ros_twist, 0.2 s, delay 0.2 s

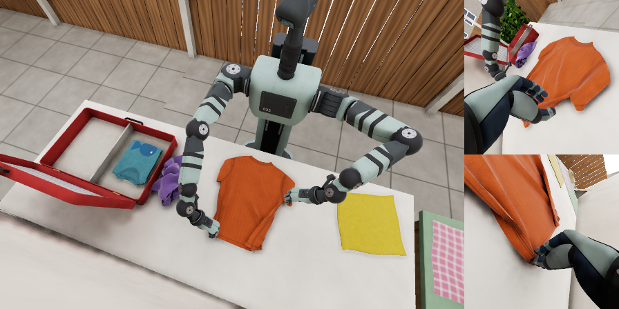R 651 -107 19, 20 2 -98, -5 100 1, 0, tips 13 33 105, 19 43 106, 2 39 106, -11 38 102. L 440 180 131, 0 0 -100, -5 100 0, 24, tips 13 -21 105, 18 -58 105, 3 -57 105, -11 -58 102. Base. Camera 826 46 1082, -46 -16 -87, -33 94 0

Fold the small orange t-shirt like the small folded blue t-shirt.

right_twist: {linear: {x: 0.000, y: 0.000, z: 0.000}, angular: {x: 0.00, y: 0.00, z: 0.00}}
right_gripper: {position: 0.000}
right_thumb: {thumb_x: 0.000, thumb_y: 0.000, thumb_z: 0.000}
right_index: {index_x: 0.000, index_y: 0.000, index_z: 0.000}
right_middle: {middle_x: 0.000, middle_y: 0.000, middle_z: 0.000}
right_ring: {ring_x: 0.000, ring_y: 0.000, ring_z: 0.000}
left_twist: {linear: {x: -0.109, y: -0.020, z: -0.080}, angular: {x: 0.00, y: 0.00, z: 0.00}}
left_gripper: {position: 0.024}
left_thumb: {thumb_x: 0.000, thumb_y: 0.000, thumb_z: 0.000}
left_index: {index_x: 0.000, index_y: 0.000, index_z: 0.000}
left_middle: {middle_x: 0.000, middle_y: 0.000, middle_z: 0.000}
left_ring: {ring_x: 0.000, ring_y: 0.000, ring_z: 0.000}
cmd_vel: {linear: {x: 0.000, y: 0.000}, angular: {z: 0.00}}
